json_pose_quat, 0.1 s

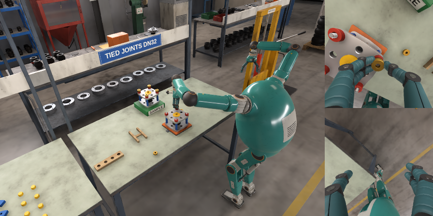R 367 -412 220, -1 0 -100, -66 -75 1, 121, tips 0 -70 145, 12 68 146, -12 68 147. L 490 371 141, 0 -1 -100, 53 -85 1, 18, tips 0 18 145, 12 -17 146, -12 -18 146. Base. Camera -565 1326 1111, 65 -50 -57, -63 -77 -5
{"right": {"position": [0.367, -0.412, 0.220], "rotation": [0.002, 0.936, -0.352, -0.002], "gripper": 0.121, "thumb": [0.000, -0.070, 0.145], "index": [0.012, 0.068, 0.146], "middle": [-0.012, 0.068, 0.147]}, "left": {"position": [0.490, 0.371, 0.141], "rotation": [0.004, 0.961, 0.278, 0.000], "gripper": 0.018, "thumb": [0.000, 0.018, 0.145], "index": [0.012, -0.017, 0.146], "middle": [-0.012, -0.018, 0.146]}, "base": [0.000, 0.000, 0.000]}

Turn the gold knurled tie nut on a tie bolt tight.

{"right": {"position": [0.367, -0.412, 0.221], "gripper": 0.120, "thumb": [0.000, -0.069, 0.145], "index": [0.012, 0.068, 0.147]}, "left": {"position": [0.488, 0.372, 0.141], "rotation": [0.004, 0.979, 0.206, 0.000], "gripper": 0.003, "thumb": [0.000, -0.015, 0.127], "index": [0.012, 0.010, 0.133], "middle": [-0.012, 0.009, 0.134]}}
